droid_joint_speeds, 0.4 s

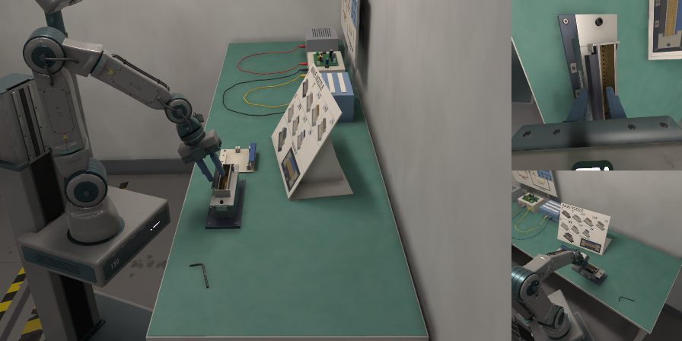R joints -42 -9 -8 137 -11 30 -72, 372 185 100, 35 15 -92, 85 36 38, 28. Torso joints 361. Base. Camera 1124 -1031 909, -40 78 -49, 90 43 -5

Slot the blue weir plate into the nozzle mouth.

[-0.01, -0.06, 0.01, -0.08, 0.01, 0.14, -0.01, 0.74, 0.000, 0.000, 0.000, 0.000]
